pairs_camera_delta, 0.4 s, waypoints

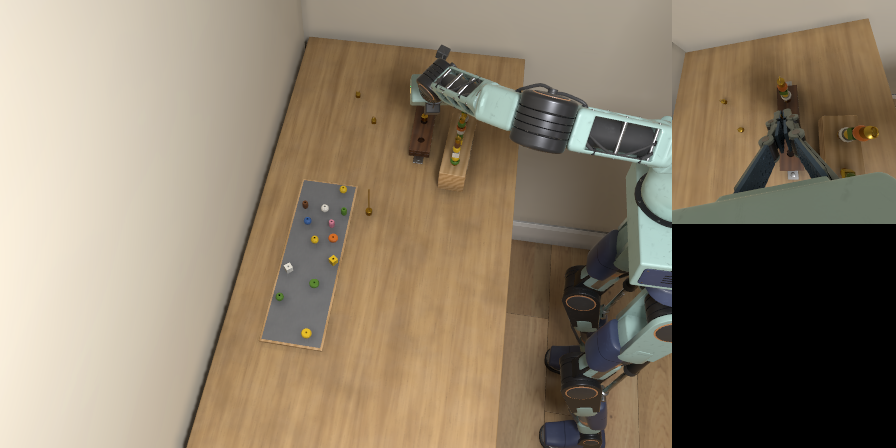R 215 -294 1840, 3 -2 100, 100 0 -3, 1. Base. Camera 1468, -3 -56 -83

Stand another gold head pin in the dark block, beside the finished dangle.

position x=+0 y=+5 z=+6 rotation rx=+0.0 ry=-0.5 rz=-0.4 grip=-1 | base forward=+0 left=+0 turn_left=+0.0
